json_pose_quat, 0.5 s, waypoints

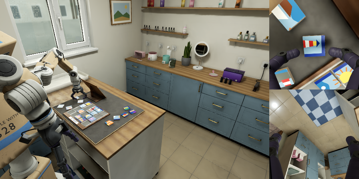R 439 -133 1249, 27 11 -96, -39 92 0, 126, tips 0 -74 146, 0 74 147. L -54 717 887, -7 18 -98, 92 38 0, 52, tips 0 35 133, 0 -34 134. Base. Camera 703 -439 1675, -18 86 -47, 98 20 0
{"right": {"position": [0.439, -0.133, 1.249], "rotation": [0.143, -0.198, 0.969, 0.029], "gripper": 0.126, "thumb": [0.000, -0.074, 0.146], "index": [0.000, 0.074, 0.147]}, "left": {"position": [-0.054, 0.717, 0.887], "rotation": [0.080, -0.552, -0.828, -0.054], "gripper": 0.052, "thumb": [0.000, 0.035, 0.133], "index": [0.000, -0.034, 0.134]}, "base": [0.000, 0.000, 0.000]}

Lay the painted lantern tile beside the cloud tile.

{"left": {"position": [-0.056, 0.719, 0.859], "rotation": [0.087, -0.541, -0.835, -0.056], "gripper": 0.053, "index": [0.000, -0.035, 0.134]}}
